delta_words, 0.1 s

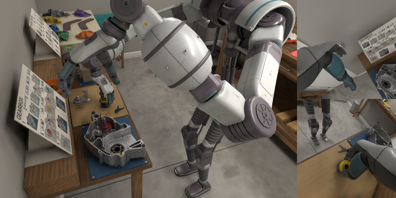R -237 842 1074, -16 97 16, 69 22 -68, 39, tips 21 27 153, 30 87 154, 6 87 154. L -156 374 548, 0 100 0, 94 0 35, 119, tips 22 14 152, 30 -130 154, 6 -130 154. Base. Camera 895, 2 61 79, 100 -3 0

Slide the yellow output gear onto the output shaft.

R up 26 tipaway 0 close 15t503531491i500482495m500490497 L down 1 B500500500
